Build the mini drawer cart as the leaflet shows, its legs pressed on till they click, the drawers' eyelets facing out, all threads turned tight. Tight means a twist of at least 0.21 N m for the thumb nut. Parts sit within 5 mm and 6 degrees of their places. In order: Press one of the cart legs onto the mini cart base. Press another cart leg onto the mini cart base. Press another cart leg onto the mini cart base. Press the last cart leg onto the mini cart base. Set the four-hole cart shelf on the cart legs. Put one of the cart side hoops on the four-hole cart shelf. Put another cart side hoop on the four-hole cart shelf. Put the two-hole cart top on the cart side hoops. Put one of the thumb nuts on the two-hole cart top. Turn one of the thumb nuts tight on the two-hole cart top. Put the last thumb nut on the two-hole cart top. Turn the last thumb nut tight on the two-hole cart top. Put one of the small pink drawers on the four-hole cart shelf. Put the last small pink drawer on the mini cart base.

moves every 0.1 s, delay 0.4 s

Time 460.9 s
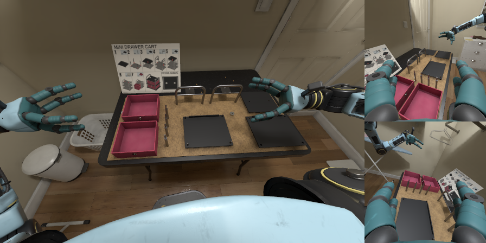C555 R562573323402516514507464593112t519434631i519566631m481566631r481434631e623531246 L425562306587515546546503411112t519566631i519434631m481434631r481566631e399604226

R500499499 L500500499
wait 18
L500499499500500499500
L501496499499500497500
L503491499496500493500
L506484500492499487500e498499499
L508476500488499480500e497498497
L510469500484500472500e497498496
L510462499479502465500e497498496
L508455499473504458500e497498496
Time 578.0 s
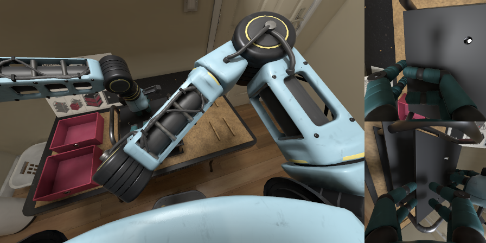C555 R471590298488571570469431565020t519477630i519514629m481514629r481476631e533527307 L462597331504595531534528410000t519475604i519459632m481458632r481479591e399526271

R500502504500501503500 L502502496499500502500
Rt500503500i500501500m500501500r500508498 L502502496499500502500
R501501504500500503500i500502500m500502500r500507499 L502502497499500503500
R501501504
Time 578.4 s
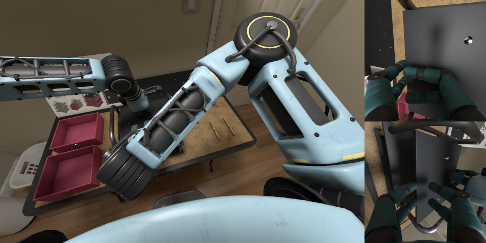C555 R471591299486572568470431566020t519477630i519514629m481513629r481476630e534528307 L462597331502595530533527410000t519475604i519459632m481458632r481479591e400526272

Rt500503500 L502501497499500502500
Rt500505500i500499500m500499500r500510498
Ri500498500
Rt500505499
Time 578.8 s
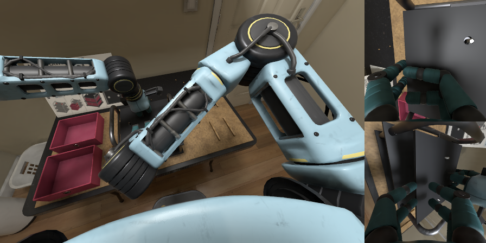C555 R471591299485572568472431567021t519477631i519515629m481514629r481476631e536528308 L462598331500596529532527409000t519475604i519459632m481458632r481479591e402526273

hold
Rt500504499i500501500r500509498
R500499503t500502499m500501500r500506498 L502499497i500507500m500504500r500500497
R498496499t500501500i500501500r500502500 L500495502i500502500m500501500r500500499
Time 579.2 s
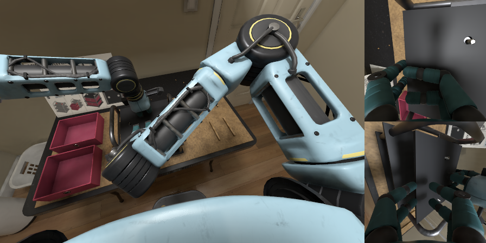C555 R471592299484572567472431567020t519477631i519514629m481514629r481476631e536529308 L462598331498596528532527409000t519475604i519459632m481458632r481479591e402525274

R496491494t500499500r500499500 L499489507t500501500i500499500m500499500r500501501
R494477493t500497500i500503500m500503500r500497500 L498474508t500502501i500498500m500498500r500502503
R493463495t500495500i500505500m500505500r500495500e502484495 L497459506t500509508m500498500r500508512
R499452500499498499500i500512501m500512501e515480498 L491449501501498498500t500528519i500501500m500501500r500521528
R509451506497495498500i500511502m500511502r500498500 L483446496501496496500t500533521i500504500m500505500r500527530
R526462515494490495500i500509502m500509502r500499500 L467453491502491493500t500531517i500507499m500508499r500528525e472490467
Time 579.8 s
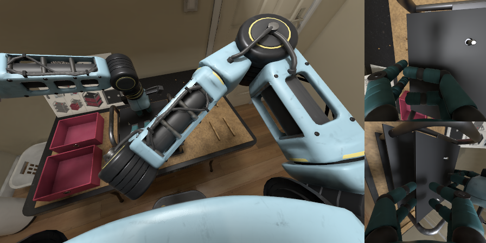C555 R470589298484572568473431567022t519476631i519515629m481515629r481475631e535528307 L461596333499596528532527409001t519476604i519459632m481458632r481479591e402525273

R541478525492486493500i500506501m500505501 L452463486503488491500t500523510i500509500m500509500r500526517
R552490533491484491500m500503500 L441470484503485488500t500514505i500510499m500510499r500519510
R558497538490483490500m500502500 L436475482503484487500t500509503i500510500m500510500r500513507
R561500539490484490500 L434479481503483487500i500511500m500511500r500508503
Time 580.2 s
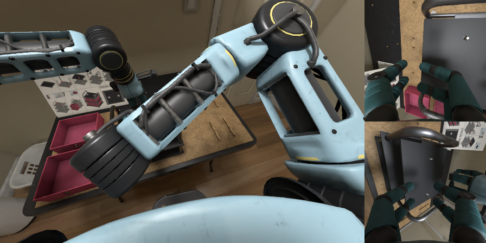C555 R472575299483574565468433567038t519472631i519526631m481526631r481471631e542523307 L457580333501596529537527411030t519507626i519461632m481460632r481502620e398521267

R563502538491485491500e589523485 L432484480503482487500i500508500
R564506537491486492500e582525477 L431490479503482486500m500506500
R564509536492486492500e573525471 L430497479503482486500m500503500
R562515534491486491500e564525469 L430504479504482486500
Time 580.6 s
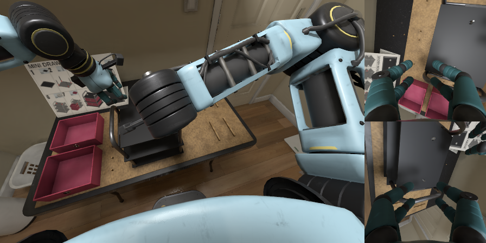C555 R488573310480582553450444566041t519472631i519529631m481528631r481471631e570527310 L438571328509594534554524419034t519522631i519472631m481471631r481520630e384525250

R558522534491485490500 L430510480504482487500
R548532532489483489500 L431516480503482487500
R535541531489482489500 L433521481503482487500
R517551529489482489500 L435524481503482487500
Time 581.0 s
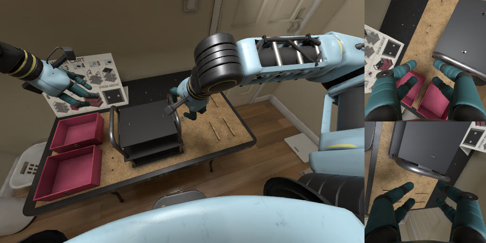C555 R507575322479588542435455562041t519472631i519529631m481529631r481471631e594535302 L416569322516590540571517432030t519522631i519476631m481477631r481522631e375536232

R501558528490483490500 L438524482503483488500
R488561528491485491500 L449520485503486490500
R480561529492486492500e461516528 L461515488502490493500
R476559532493487492500 L476509492501494496500
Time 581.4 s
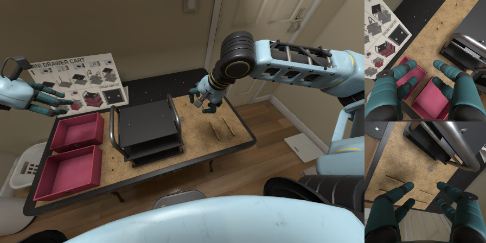C555 R519587332483595527420470552041t519472631i519529631m481529631r481471631e603542298 L395574316521585547585508448030t519522631i519476631m481477631r481522631e373547217

R474557535493487493500
R473555538493488493500
R472553540494488494500
R472550540495488494500
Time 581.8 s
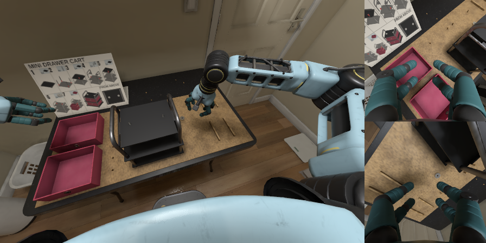C555 R515606341489598515410484541041t519472631i519529631m481529631r481471631e593547305 L381580312523582553591501459030t519522631i519476631m481477631r481522631e375553209

R474546538495489495500
R478538532496491496500
R483529524498493497500
R489517514500496498500
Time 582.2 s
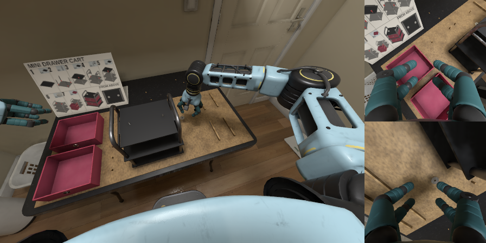C555 R507622353495600505405494530041t519472631i519529631m481529631r481471631e575554313 L380580312523582553592500460030t519522631i519476631m481477631r481522631e375553208

hold
R498503501
hold
hold
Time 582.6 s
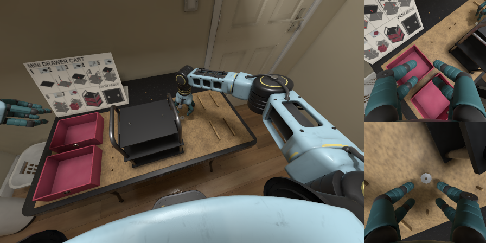C555 R501633362499600500402499522041t519472631i519529631m481529631r481471631e560560314 L380580312523582553592500460030t519522631i519476631m481477631r481522631e375553208

hold
hold
hold
hold
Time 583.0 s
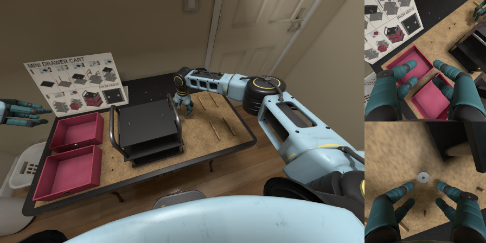C555 R500634362499600501402499521041t519472631i519529631m481529631r481471631e558561314 L380580312523582553592500460030t519522631i519476631m481477631r481522631e375553208

L502499500
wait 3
R502507499
R503514498499500500500t500505500i500492499m500492499r500508499
R503521497t500502500i500497500m500497500r500503500
R503523496499500499500t500507499i500489498m500489498r500511498e491510498
R503520496t500500501i500501500m500501500r500499500e493507498
R502516497i500502501
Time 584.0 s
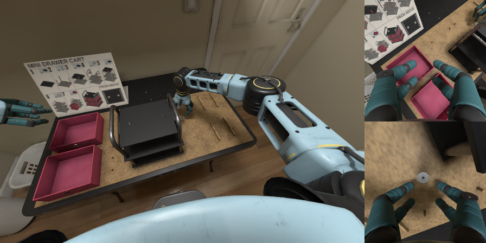C555 R500635362499600501402499521041t519472631i519529631m481529631r481471631e558562314 L380580312523582553592500460030t519522631i519476631m481477631r481522631e375553209

Rt500497501r500496501
R501505499m500503501
Ri500501500
hold
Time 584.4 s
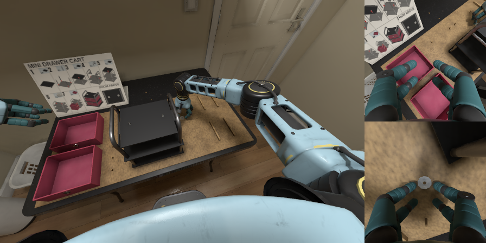C555 R501642362500600500402500521030t519476631i519522630m481522630r481477630e556565313 L380580312523582553592500460030t519522631i519476631m481477631r481522631e375553209

hold
hold
Rt500506500i500495500m500495500r500505500
hold
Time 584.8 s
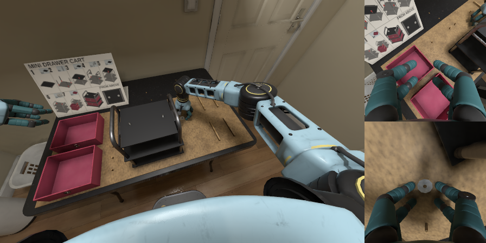C555 R501644362500600500402501521036t519474631i519526631m481526631r481474631e556566313 L380580312523582553592500460030t519522631i519476631m481477631r481522631e375553209

Rm500495500
Rt500506500i500495500m500495500r500505500
Rt500506500i500495500m500495500r500505500
Rt500501500i500499500m500495500
Rm500495500r500505500
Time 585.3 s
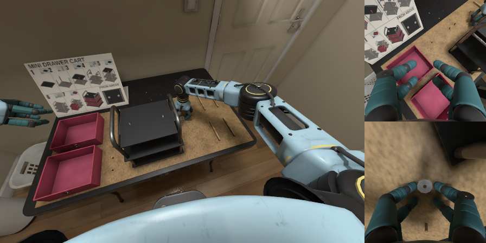C555 R501644361500600500402500521027t519479631i519522631m481522631r481478631e556566313 L380580312523582553592500460030t519522631i519476631m481477631r481522631e375553209

Ri500500499m500495500r500505500
Rm500495500r500505500
Rm500495500r500505500
Rm500495500r500505500
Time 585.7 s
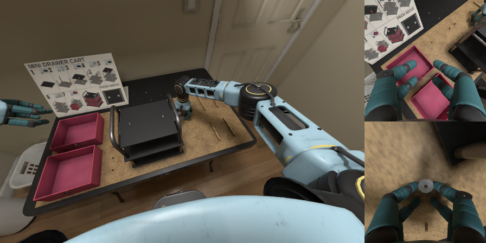C555 R501644362500600500402500521025t519480632i519522632m481517631r481483631e555566313 L380580312523582553592500460030t519522631i519476631m481477631r481522631e375553209

Rm500495500r500505500
Rm500495500r500505500
Rm500495500r500505500
Rt500502500m500497500r500503500
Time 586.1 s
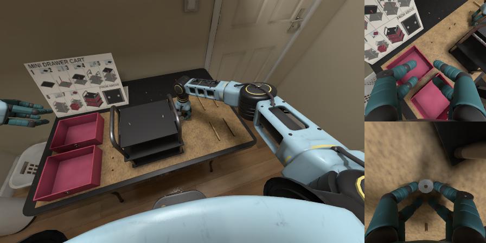C555 R501644362500600500402500521026t519480632i519522631m481511631r481489631e556566313 L380580312523582553592500460030t519522631i519476631m481477631r481522631e375553209

Rt500507498i500492498m500493497r500506497
Rt500511496i500485495m500487493r500513493
Rt500514494i500479492m500482489r500518489
R502494499t500512495m500483490r500516490
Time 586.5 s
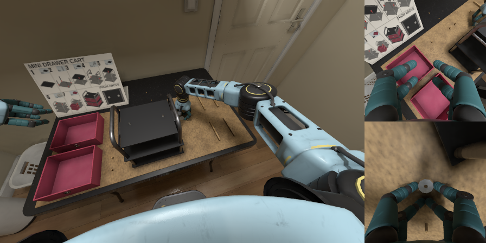C555 R501644362500600500402500521025t519480632i519522631m481507632r481493631e556566313 L380580312523582553592500460030t519522631i519476631m481477631r481522631e375553209

R501485499t500512496i500479493m500483491r500517491
R501471499i500479492
R501457499m500483491
R501444499500499500500
